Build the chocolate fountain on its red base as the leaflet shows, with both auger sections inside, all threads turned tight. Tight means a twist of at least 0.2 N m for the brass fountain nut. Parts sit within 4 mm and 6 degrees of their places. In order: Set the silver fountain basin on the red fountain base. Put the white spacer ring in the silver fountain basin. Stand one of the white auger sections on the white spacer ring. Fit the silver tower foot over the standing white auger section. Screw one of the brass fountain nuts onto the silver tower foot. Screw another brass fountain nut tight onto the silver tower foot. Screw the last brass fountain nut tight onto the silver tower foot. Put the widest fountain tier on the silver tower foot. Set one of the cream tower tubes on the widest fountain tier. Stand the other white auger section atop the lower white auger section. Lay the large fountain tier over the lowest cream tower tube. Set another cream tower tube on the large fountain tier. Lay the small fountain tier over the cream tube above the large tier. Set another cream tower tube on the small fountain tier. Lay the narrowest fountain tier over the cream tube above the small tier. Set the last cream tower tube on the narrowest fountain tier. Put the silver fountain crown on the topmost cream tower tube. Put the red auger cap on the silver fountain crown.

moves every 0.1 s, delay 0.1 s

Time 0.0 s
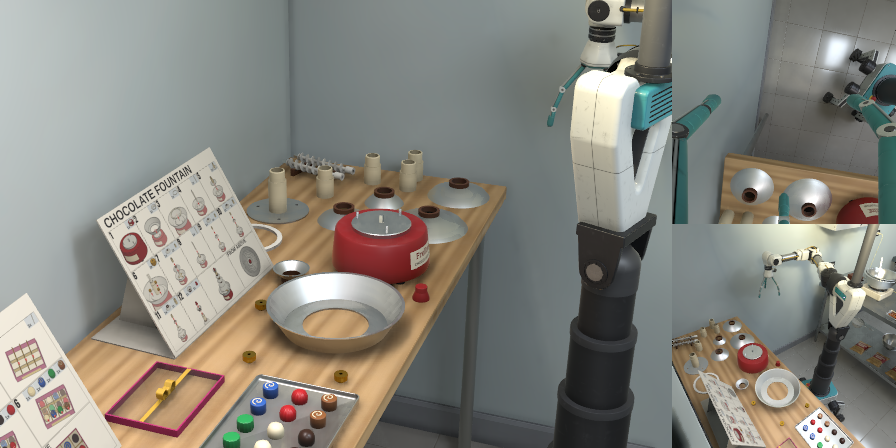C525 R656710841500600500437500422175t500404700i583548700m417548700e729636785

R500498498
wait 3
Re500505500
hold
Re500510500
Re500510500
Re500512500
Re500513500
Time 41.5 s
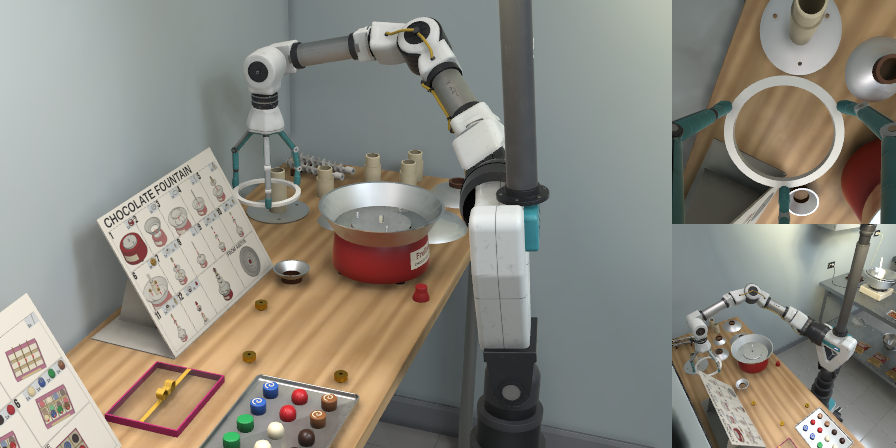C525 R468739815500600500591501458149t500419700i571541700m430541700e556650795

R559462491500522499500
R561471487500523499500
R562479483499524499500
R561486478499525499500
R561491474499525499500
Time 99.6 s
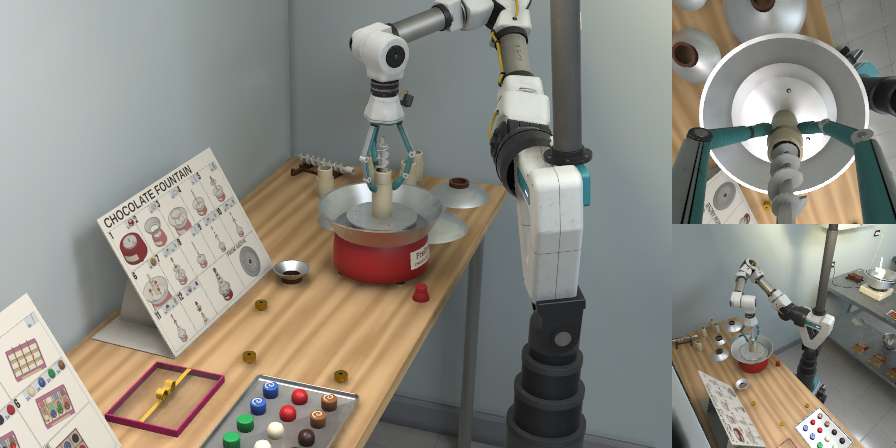C525 R531724784500600499532499405038t500476698i522513699m477513699e601639840

R500497500500504500500i467483486m535483485
R499498500500504501500
hold
R499498499
R499498498501500500500
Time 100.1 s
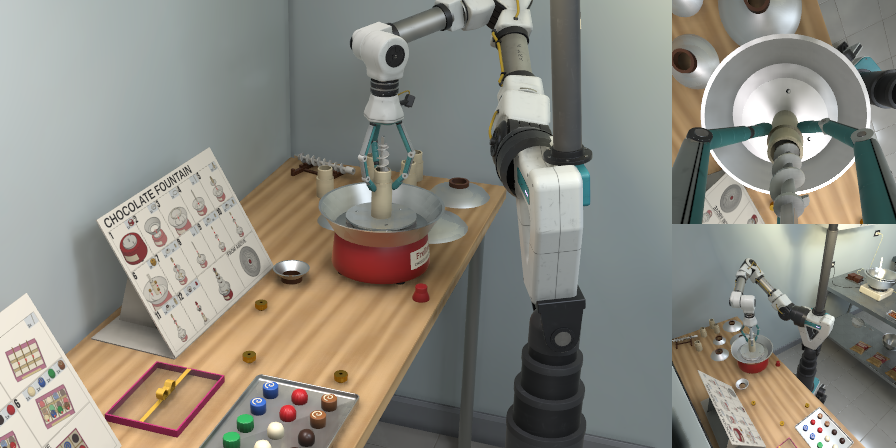C525 R531724784499600498527499404038t500477698i522513699m477514699e601639839

R499498497501498500500
R499498496501497500500
R501498496500496500500
R502498498
hold
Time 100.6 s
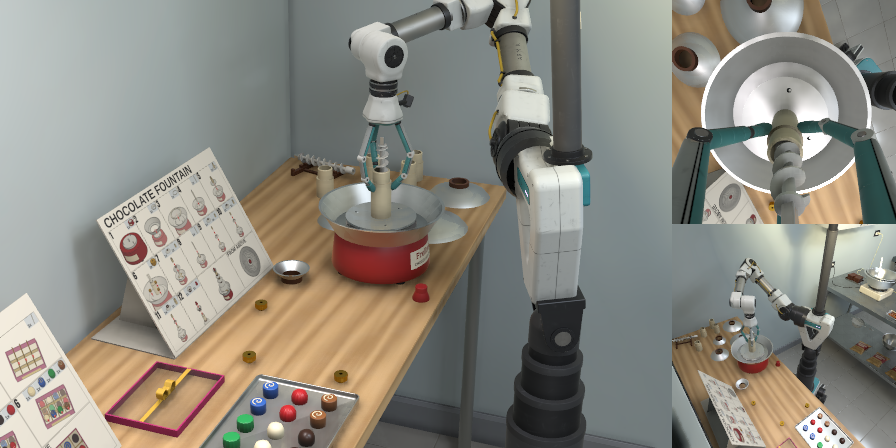C525 R531724784500600499529499404038t500477698i522513699m477514699e600638839

R502498500
hold
hold
hold
hold
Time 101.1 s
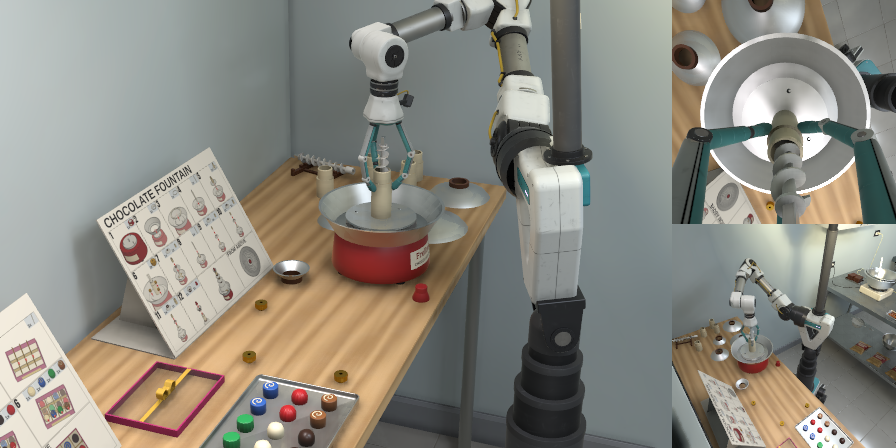C525 R531724784500600499530499405038t500477698i522513699m477514699e601639839

R501497499
hold
R501498499
R501499498
R501500498
hold
R501499499
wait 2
R501499499
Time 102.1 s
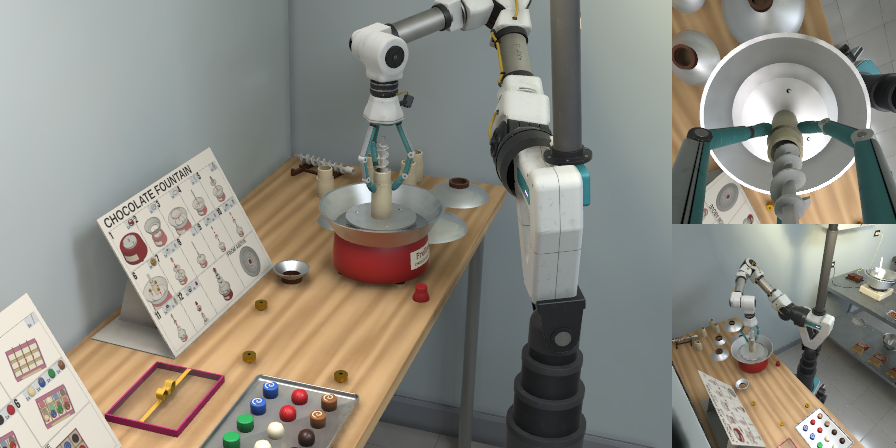C525 R531724784500600499530499405038t500477698i522513699m477514699e601639839

R501501498
R501503498501499500500t500520494i466484486
R501505498
R500504499
R501503499501499500500
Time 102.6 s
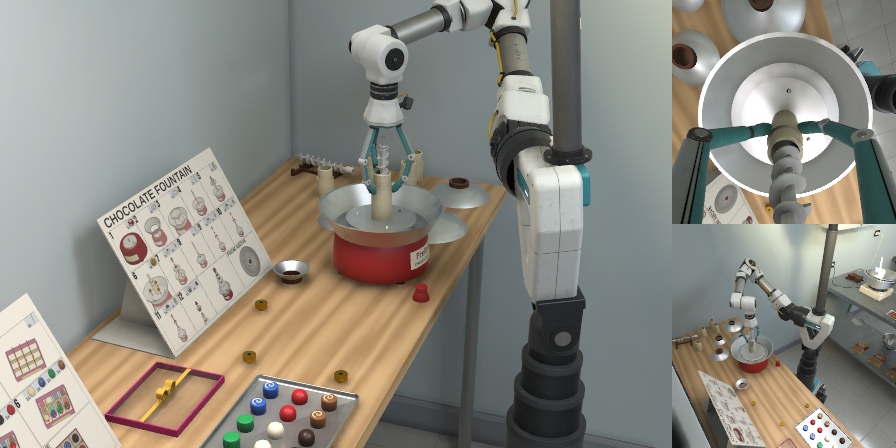C525 R531726784500600499531499405038t500476698i522513699m477513699e600639839

R501502499
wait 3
R501499499t500515496i474487491m527487490
Rt500505499i491495498m510495498
Rt500499500i501500500m499500500
Rt500499500i501501500m499501500
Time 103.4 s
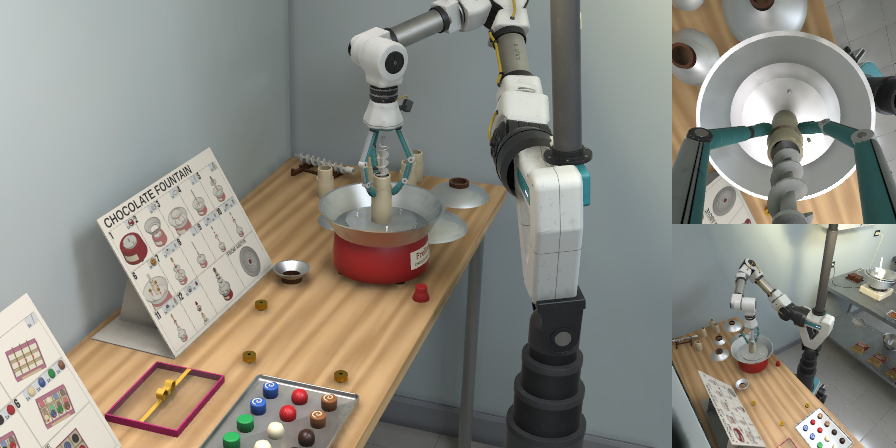C525 R531727784500600500532500405040t500475699i523514699m475514699e599639839

Rt500498500i501501500m499501500
Rt500498500i501501500m499501500
Rt500494500i505502500m496503500
Rt500488501i510505500m491506500
Rt500488501i510505500m492505500
Ri506503500
hold
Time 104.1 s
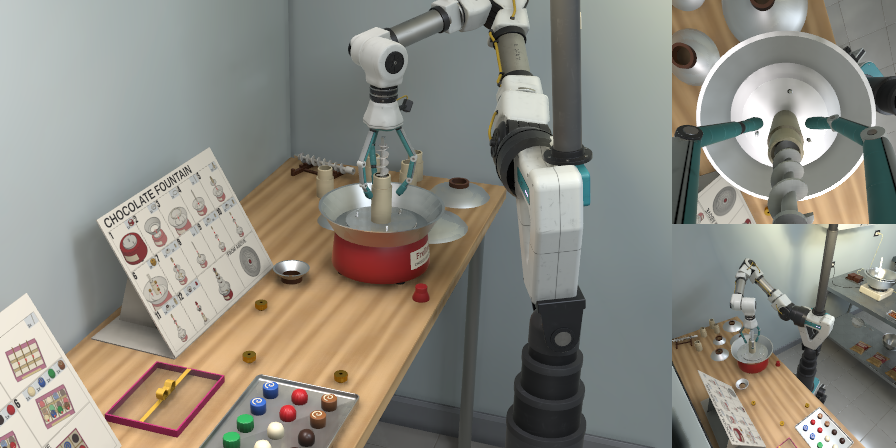C525 R531727784500600500532500405066t500461700i534520699m466520699e599639839

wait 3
R501491499
R501482499
R501467499
R501454498
R501443498
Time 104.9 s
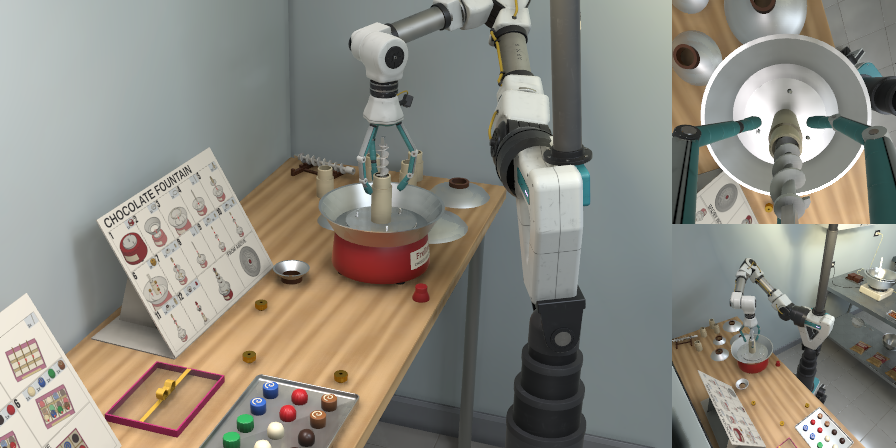C525 R531723784500600500532500405067t500460700i534520699m465520699e600638838

R501437498
R501436498
R501438498
R502448498
R502461498
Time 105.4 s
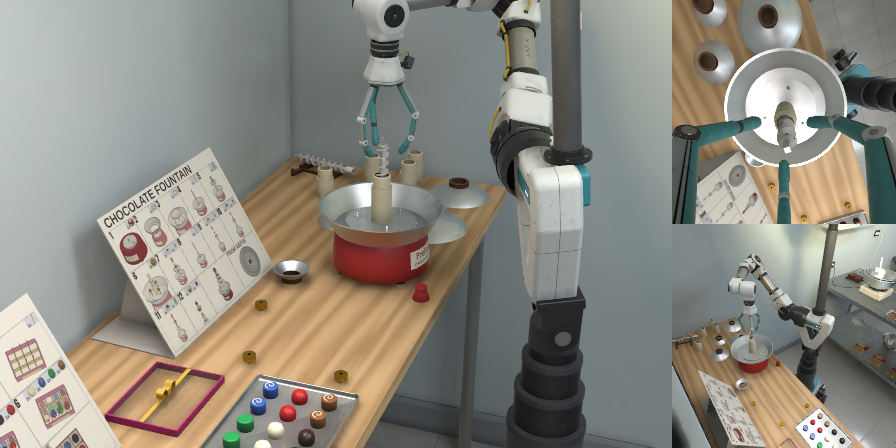C525 R531701784500600500532500405067t500460700i534520699m465520699e605631833

R502475499
hold
hold
hold
hold
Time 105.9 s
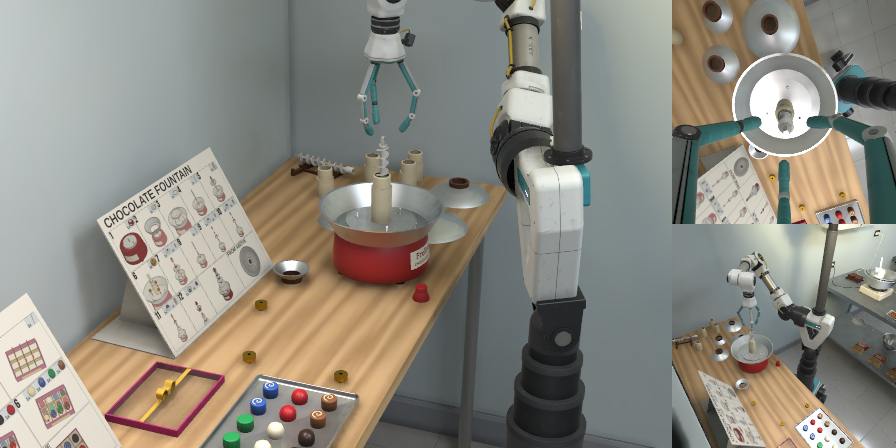C525 R531691784500600500532500405067t500460700i534520699m465520699e607628830

hold
R497495496500498500500t500506500i495497500m505497500
R493490492500494501500t500511500i490494500m509494500
R484486486499488502500t500506500i495497500m505497500
R477485481499482503500t500508498i490494498m510494498
R469491476498476503500t500502500i498499500m502499500
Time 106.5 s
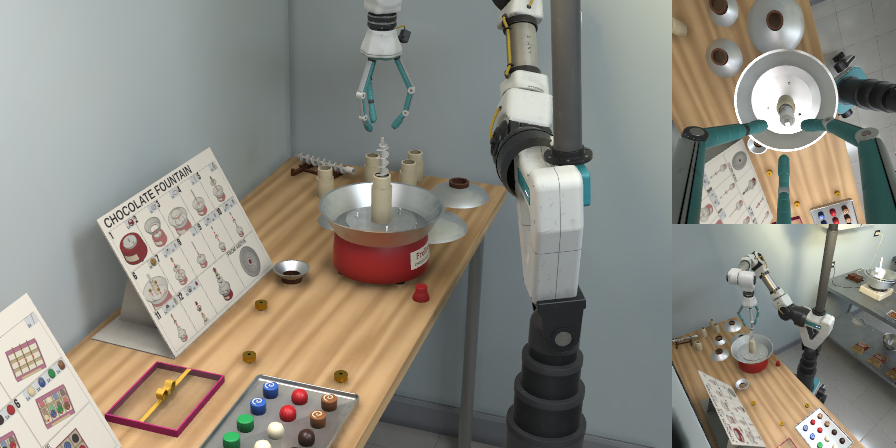C525 R528688782499600499539500408051t500469700i527516699m472516699e605626829

R463499471497472504500t500505499i494497499m505497499
R459510468497469504500t500514497i484491496m516491496
R457519467497468505500t500502500i497498500m503498500e454506500
R457529467497468505500t500495502i506503502m495503502
R456537467496468505500i511506503m490506503
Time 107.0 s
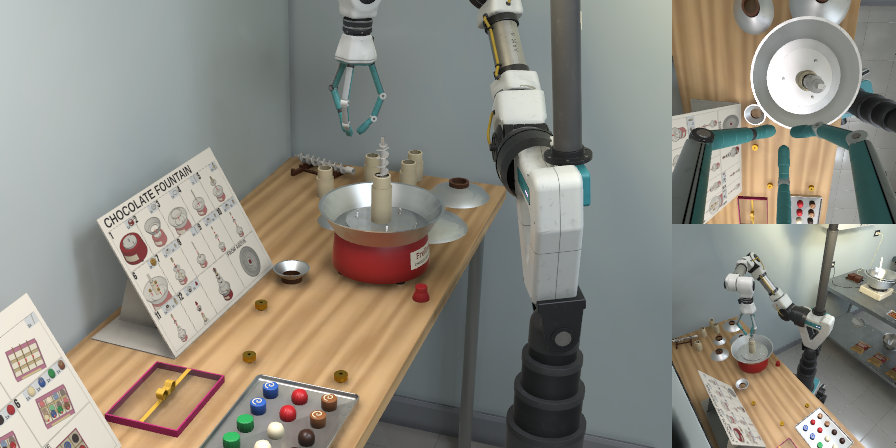C525 R513690770496600495570500429027t500478698i516509698m484509697e591624825

R456547467496468505500
R457554467496467505500
R457560467496467506500
R457564467496467506500
R456566467496468506500
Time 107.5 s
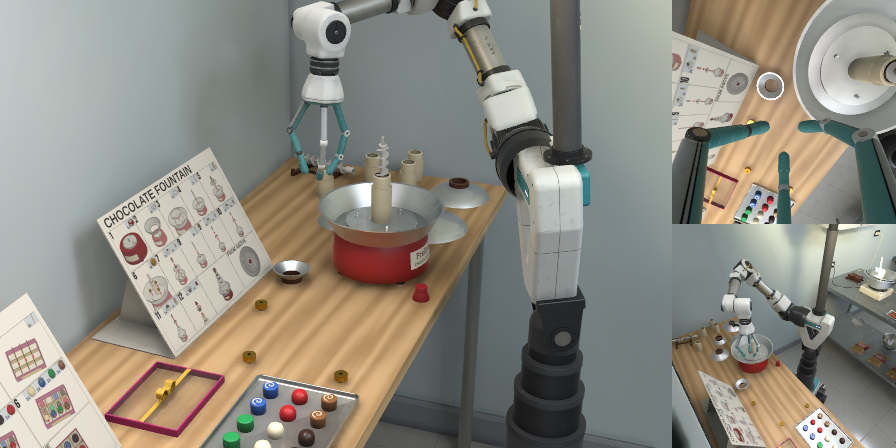C525 R496710758494599488594502465043t500472700i524514700m476514699e571628823

R456567467496468506500
R456568467497468506500e440537488
R457567468497468506500e441541486
R460563470497470505500e446541485
R464556473497473505500
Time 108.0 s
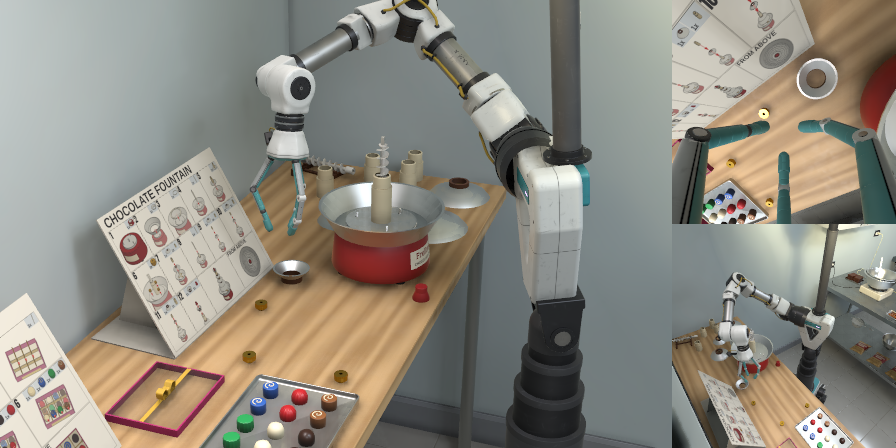C525 R478735745495598482599507507043t500472700i524514700m476514699e548639818

R472544479497479504500
R480531485498485503500
R489518490
R495508495499496502500
hold
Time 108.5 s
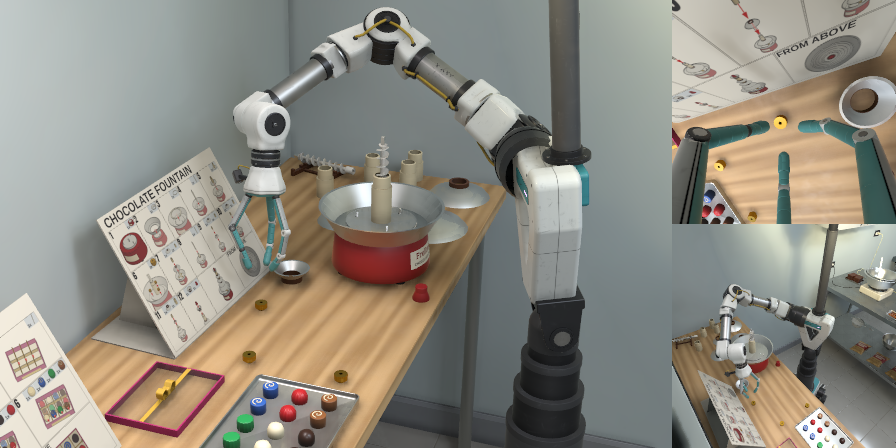C525 R469750737496597477595511531043t500472700i524514700m476514699e533650812

R501500499
hold
hold
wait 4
R501502496
R501507492
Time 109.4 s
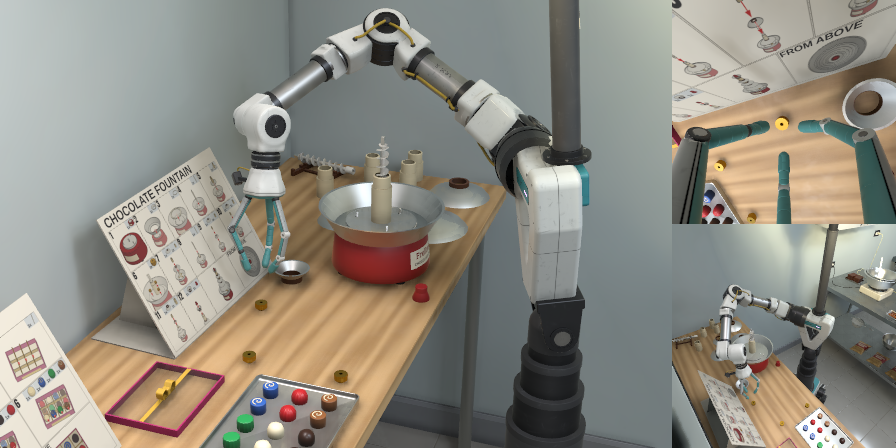C525 R469751737495597477594512531043t500472700i524514700m476514699e534650812

R501516488
R501524485
R501532486
R501536488
R501535492
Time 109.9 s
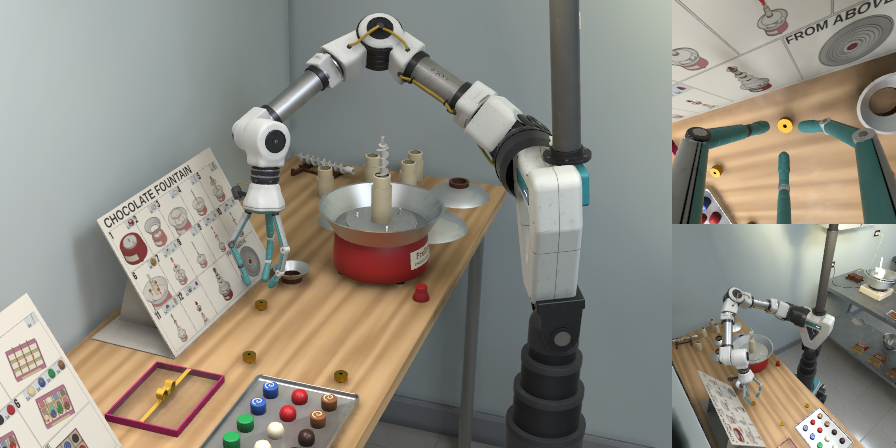C525 R469759733496597477594512531043t500472700i524514700m476514699e530652809

R501530494
R500521496500500500500
R501513497
hold
R501502499
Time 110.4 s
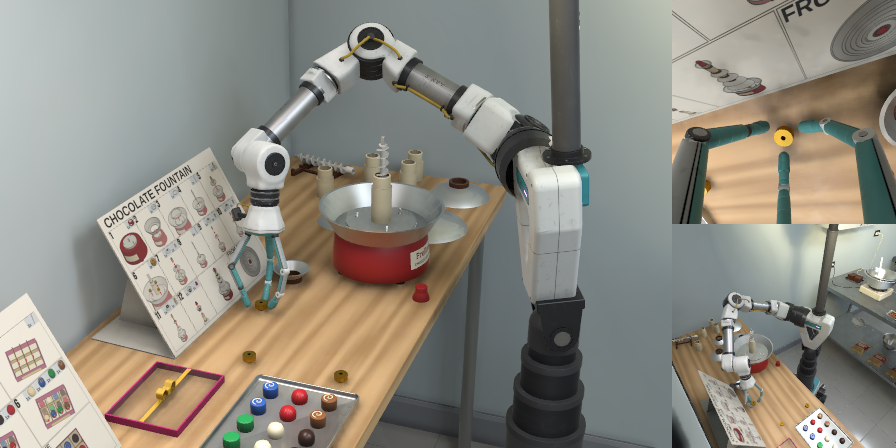C525 R468769732496597477594511531043t500472700i524514699m476514699e526656806

hold
hold
Rt500506500i496498501m505497500
Rt500512500i491495501m509495500
Rt500511500i491494501m510494500
Rt500506498i494496498m507496498
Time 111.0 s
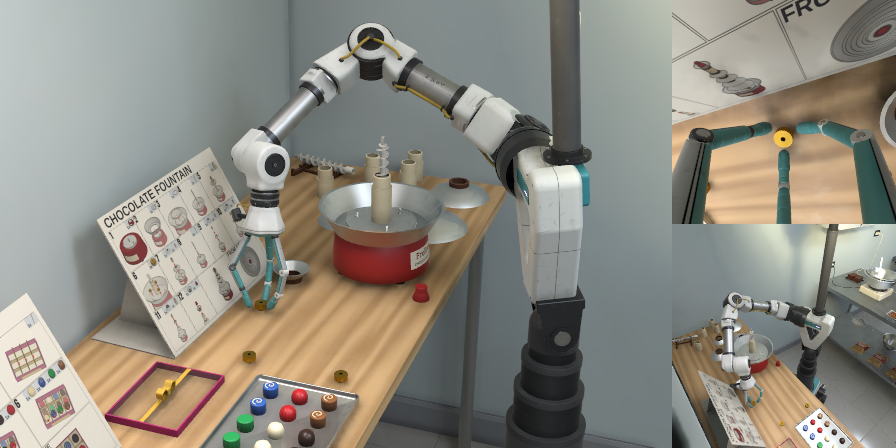C525 R468769732496597477594511531032t500478700i519512699m480511699e526657806

Rt500512495i486491494m515491494
Rt500513496i485492494m515491494
Rt500517495i480489492m520488492
Rt500519494i477487491m523486491
Rt500513496i485490494m516489494
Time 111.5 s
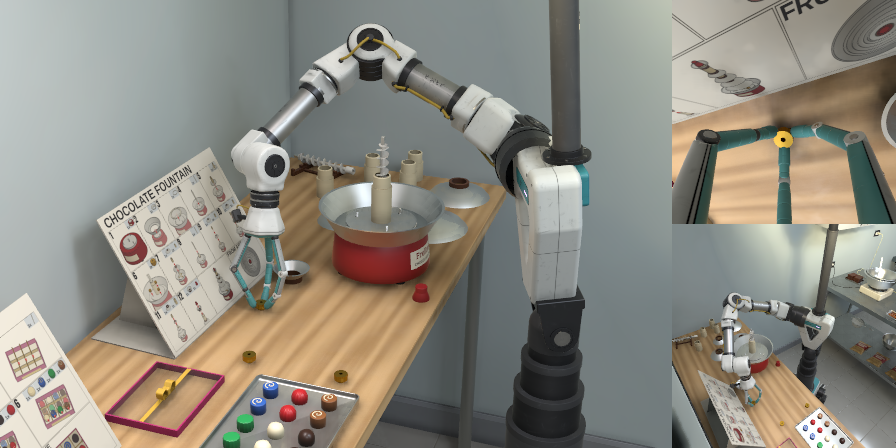C525 R468769732496597477594511531019t500485699i513509698m486509698e526657806

hold
Rt500512496
Ri486490495m515489494
hold
R501497499
R501493499
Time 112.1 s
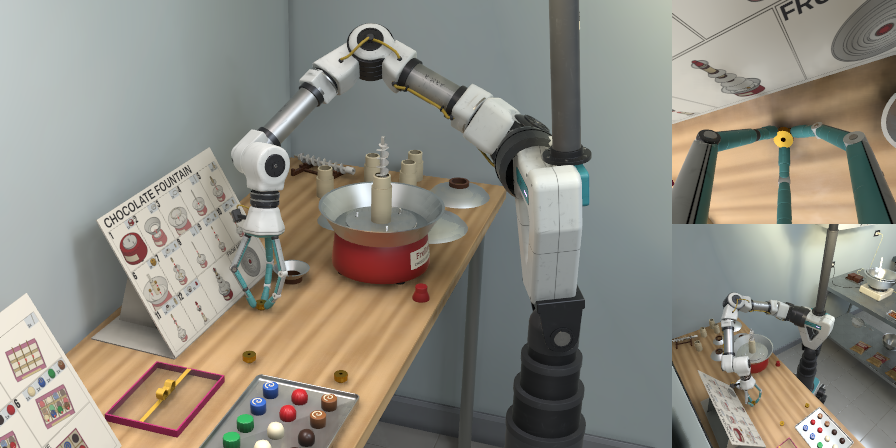C525 R468769732496597477594511531019t500485699i513509699m486509699e526657806

R501486499e503500505
R502477499
R503469501500498500500t500511497i487490495m514490495
R505463504500496500500
R509460510500492500500
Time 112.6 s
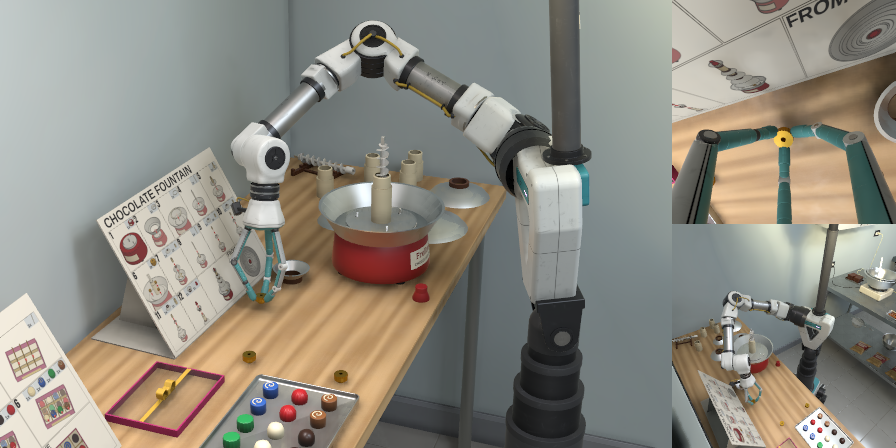C525 R469764732496597477594511531019t500485699i513508699m486509699e527655807

R515459516500487500500i487492495m512490495
R520460523500483500500i488492495
R524462528500479500500t500510497m511491496
R527464532500476500500i489492496
R528464534501475500500i489493496
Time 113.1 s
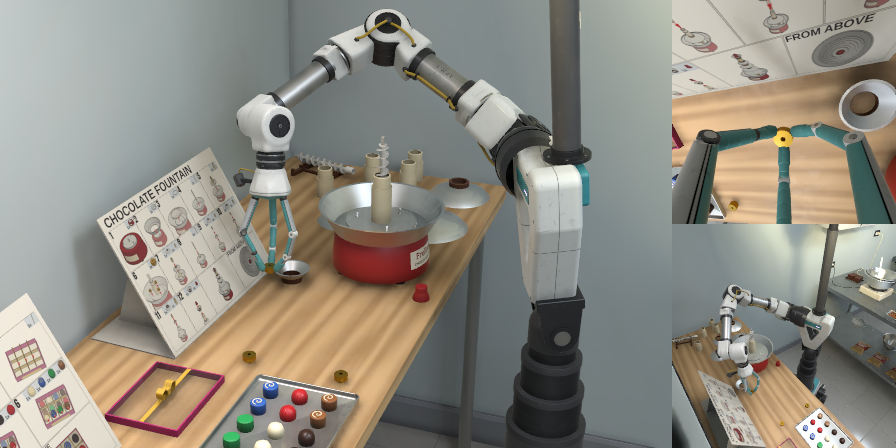C525 R474749738499597477588512547019t500484699i514508699m486508699e535651815

R529464534501474499500i490493496m511491495e527504529
R529464534501474499500
R529464534500474499500t500511496i488492495m513490494
R529464534500474499500t500512496i487491495
R529465533500474499500t500514495i485490493m516488493
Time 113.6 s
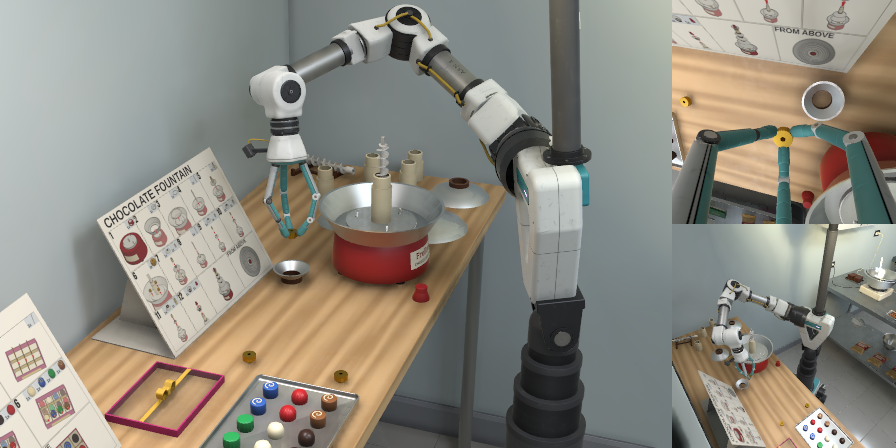C525 R485736752507597478567512573019t500484699i513508699m486508699e546651826

R529467533501474500500t500516494i482488492m518487492
R529471533501474500500
R529476534501474500500t500517494i482487492m519486491
R529482534500474499500t500512497i487490495m514489494
R529489533500474499500
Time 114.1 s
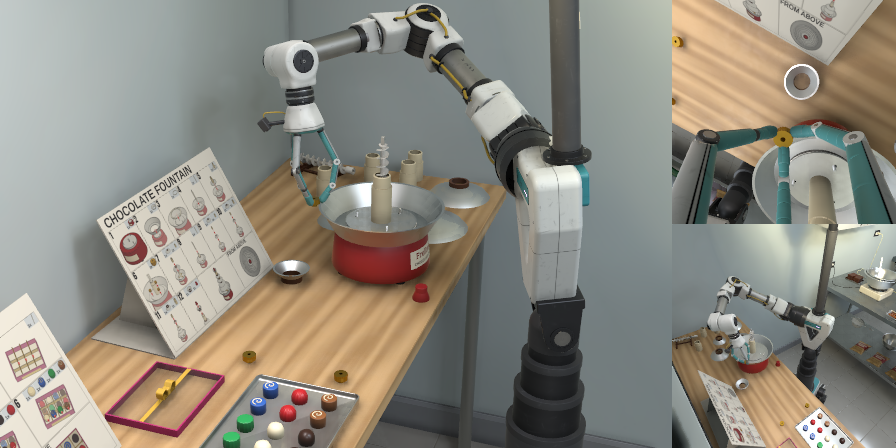C525 R496724766514597482538512592018t500484698i513508698m486508699e556652834

R529495533501474499500t500513496e520517519
R530499533501474499500e520519519
R529504532501475499500t500513496i488491495m513490494e521522520
R528510531501476499500
R526517526500479500500t500512496
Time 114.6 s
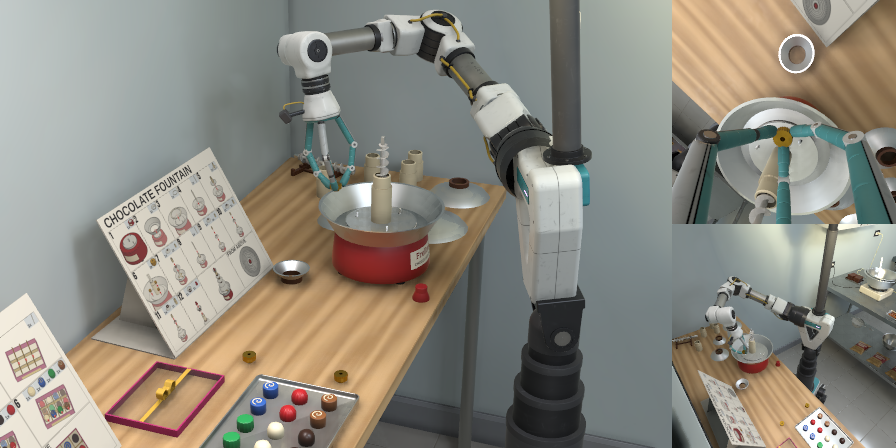C525 R507722779520597487505512599019t500484699i513507699m486507699e565658841

R524523521500482500500m512490495
R520526514500487500500
R516527507
R511523501
R508518499
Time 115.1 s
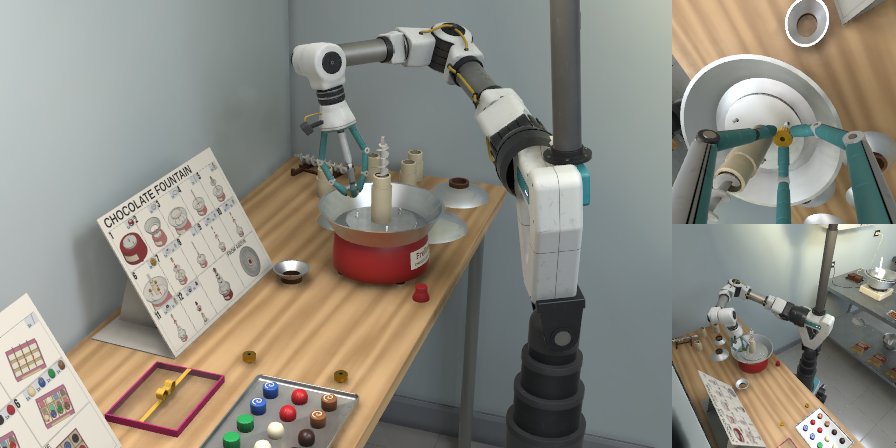C525 R516731788522597492483512598019t500484699i513507699m486507699e571666847

R506512498
hold
hold
hold
hold
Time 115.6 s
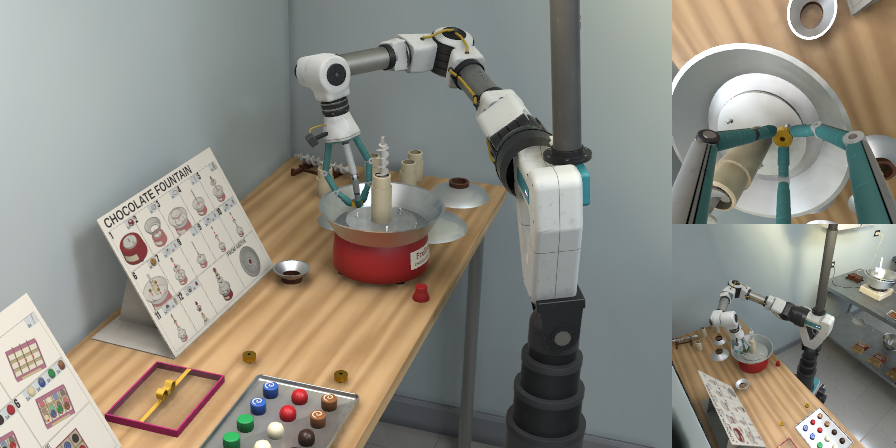C525 R518736788522597492482512598019t500484699i513507699m486507699e572668848

R501500499
R501501499500500501500
R502503499
R502505499500499502500
R502506499
R501507499t500513496i489491495m512489494
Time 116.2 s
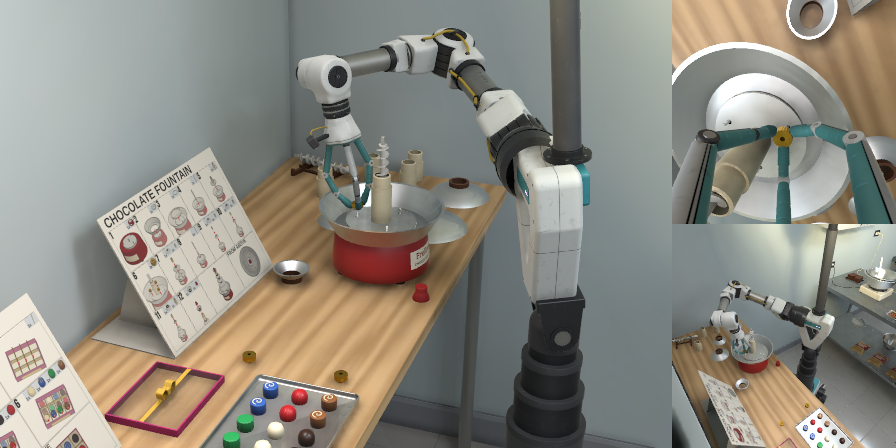C525 R518738788521597492481512598019t500484699i513507699m486507699e572669848

R501506499
R501504499
hold
hold
Ri488490495m513489495
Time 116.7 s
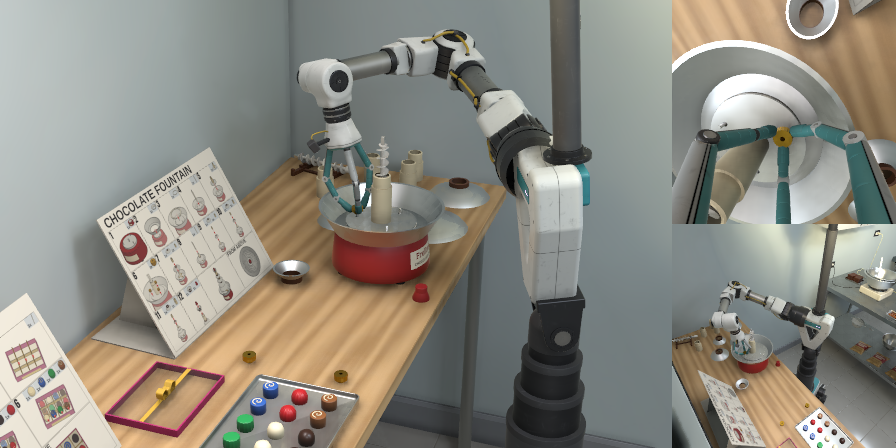C525 R518740788520598492481512597019t500484699i513507699m486507698e573670849

hold
hold
R501500499500500501500
R501502499
R501503499
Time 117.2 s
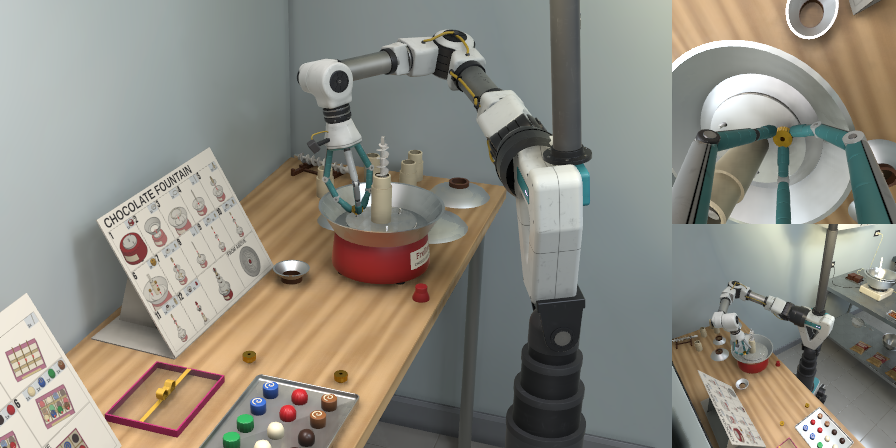C525 R518740788520598492481512597019t500484699i513507699m486507699e573670849

R501504499500501501500
R501503499500502501500i489491496m512489495
R501501500500505501500
R501501500500510500500t500515495i488490495m514489494
R502501500500516500500t500517494i485489494m516487493
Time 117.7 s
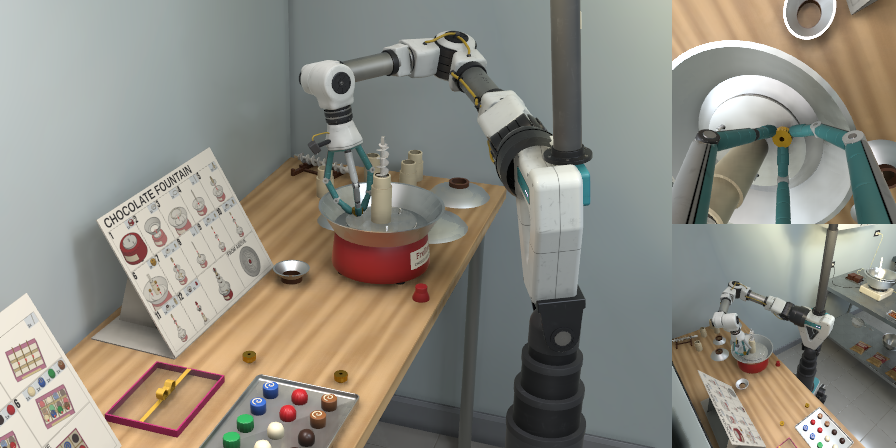C525 R518741788519598492483512598019t500483699i513507698m486507699e574671849

R502501500500524500500t500519494i483488493m519486492
R502501500500530500500t500519493m519486491
R503501501500533500500t500518494
R503501500500534500500
R502501500500529500500
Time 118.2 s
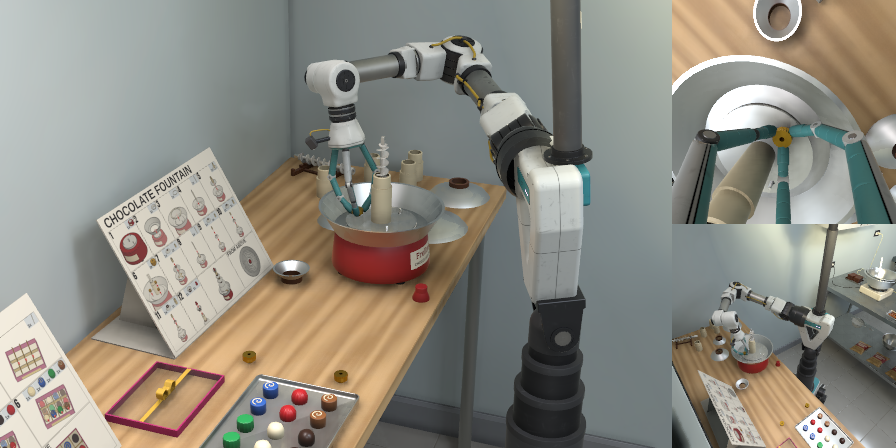C525 R518741788515598486516512598018t500483699i513506698m486507698e578674851

R502501499501521500500t500514495i487490495m514489494
R500500498501505499500t500505499i495497499m505496499e500504501
R499499497501487499500t500499500i501500500m499500500
R498499496501463499500t500499500i501501500m499500500
R498499495501442499500t500498500i502500500m499501500e471479487
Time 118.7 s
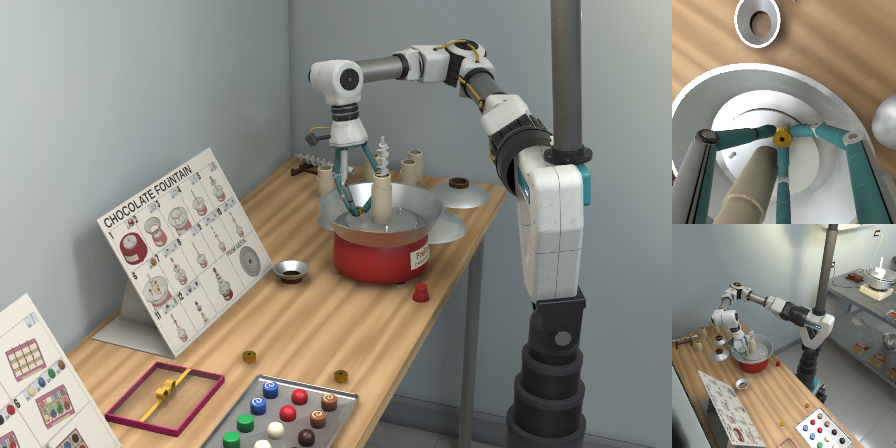C525 R518741788514598485528511595022t500482699i514508699m485508699e580676852

R499499494501428499500i501500500
R500498494500422499500
R500498495500427499500
R501498496500439500500t500502500i499501500m500501500
R501499497500472500500t500504499i495498499m505498499
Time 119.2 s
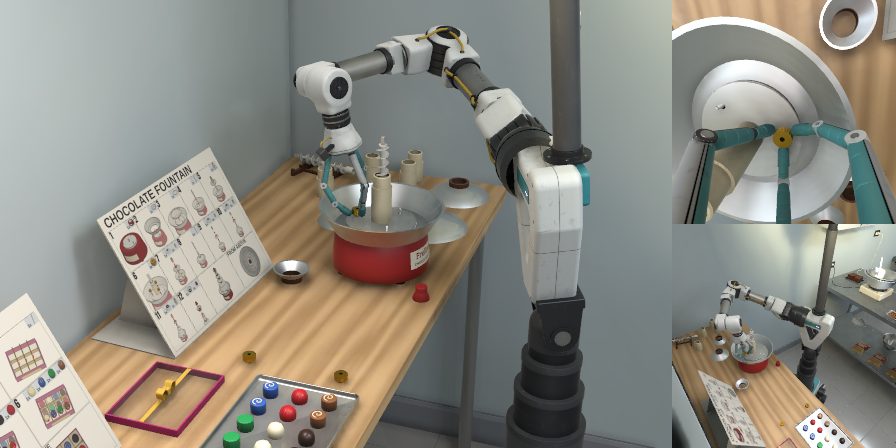C525 R518741788521598503442510581024t500480699i516508699m484509699e569667846

R501499499500508500500t500511497i487493496m513493496e504506504
R501499502500542500500t500512496i485491494m516491494
R501499503500564500500t500509497i488493496m513492495
R502499504500575500500t500507497i489496496m510493496
R503499503500579500500t500506498i490497497m508493497e533531518
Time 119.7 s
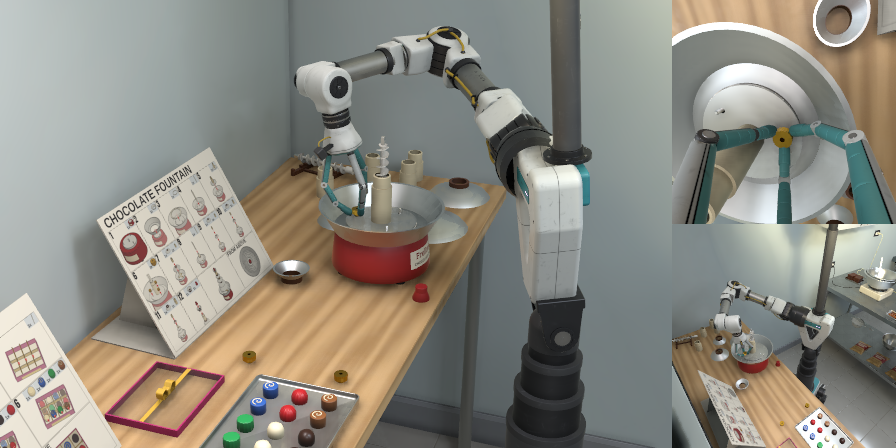C525 R518741788521598497464510593019t500483699i514506698m487508699e569667847

R503499503500574500500t500507498
R503499501500561500500t500506499i492498498m507495498
R502499500500528500500t500502499i497499499m503498499
R500499498501492500500t500499500i501500500m500501500
R499499496501458500500t500498500i501500500m499501500
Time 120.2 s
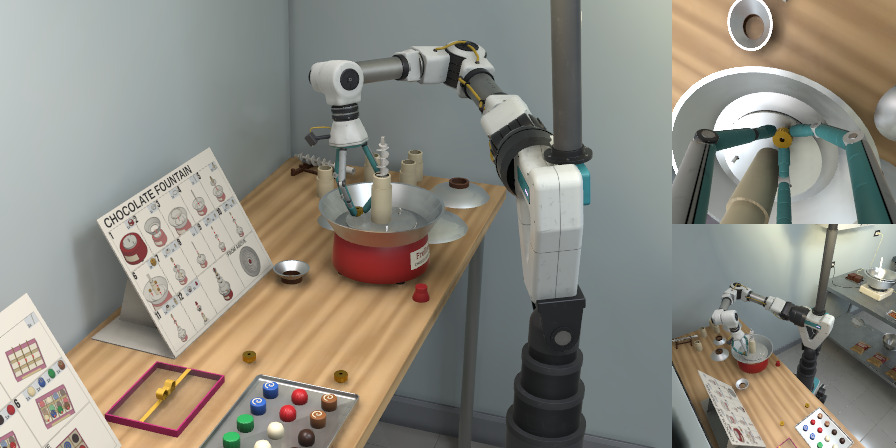C525 R518741788513598483539510591021t500482699i514507698m486508699e580677852

R498499495501436500500t500499500i501500500e472476487
R499499494500424500500e469479485
R500498494500421500500
R501498495499426499500t500501500
R502498496500439499500t500500501i500501501m501499500
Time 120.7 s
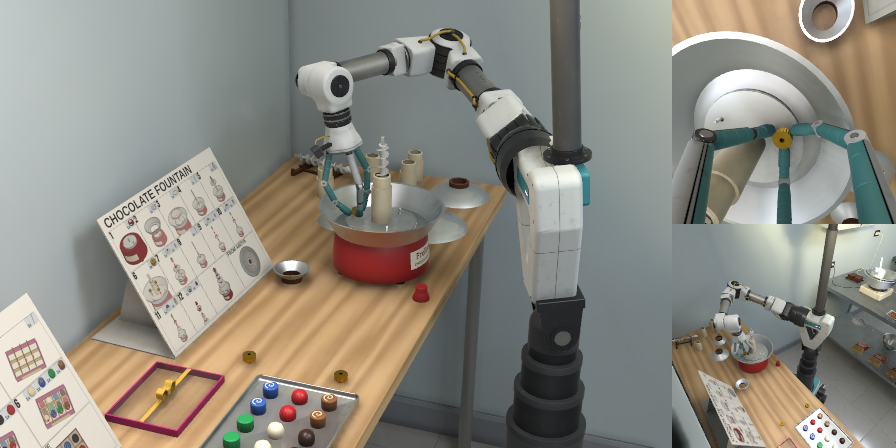C525 R518741788520598499458509590024t500481699i515507699m484510699e571669848

R501498498500472499500t500502500i496499500m504497499
R501499500500509500500t500509497i486493495m514492495
R501499502500543500500t500516494i478488491m522487491
R501499503500564501500t500514495i481490492m520488492e522521514
R502499503500575501500t500512496i483491493m516489493
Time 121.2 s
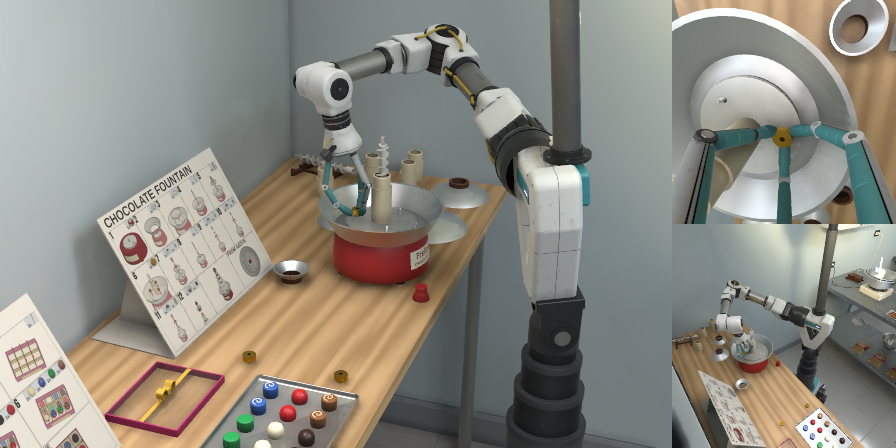C525 R518741788521598502447510584019t500483698i513507698m487508698e568666846

R502498503500578500500t500511497i485492494m514490494
R502498502500567500500t500510497i486492495
R502498500500552500500t500510497i487493495m513491495
R501498499500532500500t500509497i488493495
hold
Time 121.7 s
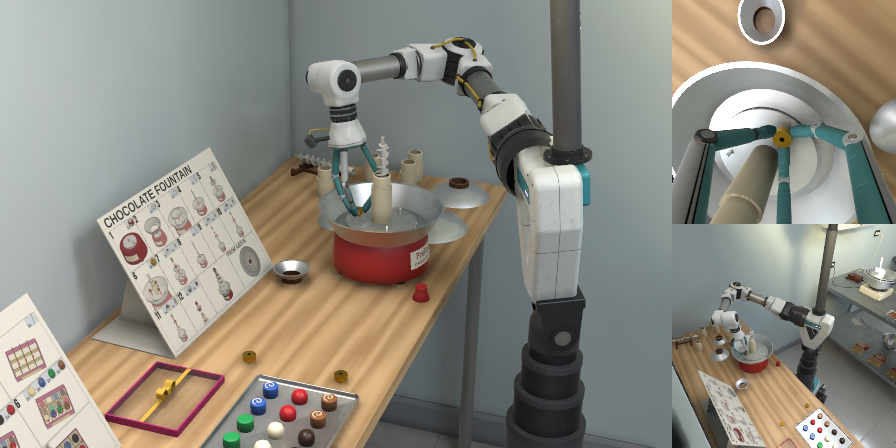C525 R518741788514598485532510594019t500483698i513507698m486508699e578675851

Ri489493496
hold
Rm513491495
Rt500508498
R500498498500498501500t500506498i491495497m509493496
R500499498500490501500t500502499i497498499m503498499
